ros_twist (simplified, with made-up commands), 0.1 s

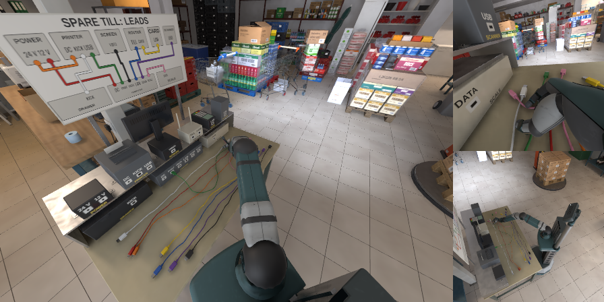R 804 -285 16, 68 30 -67, 33 -94 -8, 18, tips 15 23 124, 15 69 125, 6 44 74. Base. Head -28 42. Camera 14 133 766, 66 -35 -67, -47 -88 0

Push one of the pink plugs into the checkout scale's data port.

twist: {linear: {x: 0.000, y: 0.000, z: 0.000}, angular: {x: 0.10, y: 0.03, z: -0.01}}
gripper: {position: 0.018}
thumb: {thumb_x: 0.000, thumb_y: 0.000, thumb_z: 0.000}
index: {index_x: 0.000, index_y: 0.000, index_z: 0.000}
middle: {middle_x: 0.000, middle_y: 0.000, middle_z: 0.000}
cmd_vel: {linear: {x: 0.000, y: 0.000}, angular: {z: 0.00}}
head: {pan: 0.00, tilt: 0.00}
